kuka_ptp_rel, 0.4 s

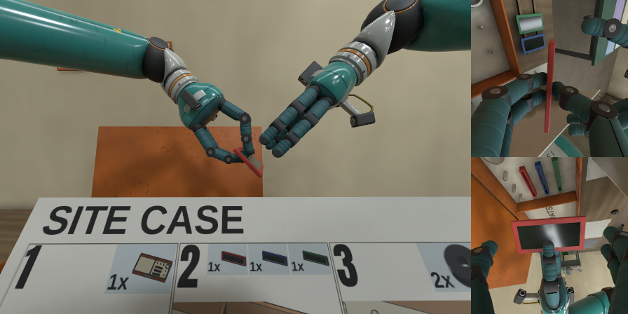R joints 81 64 -54 104 113 -62 -114, 474 -64 307, 11 69 -72, -98 18 3, 126, tips 0 -72 146, 12 71 147, -12 71 147. L joints 95 50 -72 84 -49 63 -53, 486 -14 291, -12 -69 -71, -12 -70 70, 0, tips 0 9 145, 12 -9 146, -12 -9 146. Torso joints 485. Base. Head 0 5. Camera 200 0 306, 100 0 -9, 0 -100 0

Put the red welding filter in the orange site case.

R: PTP_REL {A1 3.28, A2 1.29, A3 -2.41, A4 -2.19, A5 0.05, A6 -6.92, A7 7.51}
R: GRIP(125.3)
L: PTP_REL {A1 0.71, A2 -0.84, A3 -1.07, A4 -2.11, A5 -3.97, A6 4.15, A7 -7.84}
L: GRIP(0.0)
